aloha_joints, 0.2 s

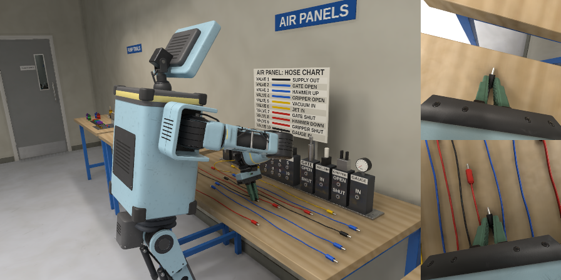R joints 85 18 -106 99 -110 95 -5, 376 -118 865, 0 -38 -93, -100 -1 0, 12. L joints 89 77 -111 95 -119 69 -59, 366 583 865, 0 38 -92, 100 1 0, 12. Torso joints 507. Base. Camera -471 -1133 1471, 51 82 -24, 84 -54 -5
[1.549, 1.341, -1.930, 1.666, -2.073, 1.202, -1.026, 0.11, 1.487, 0.311, -1.848, 1.726, -1.914, 1.655, -0.082, 0.11, 0.507, 0.000, 0.000, 0.000]

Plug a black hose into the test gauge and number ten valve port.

[1.554, 1.344, -1.927, 1.672, -2.072, 1.205, -1.028, 0.00, 1.495, 0.315, -1.844, 1.735, -1.904, 1.661, -0.086, 0.00, 0.506, 0.000, 0.000, 0.000]
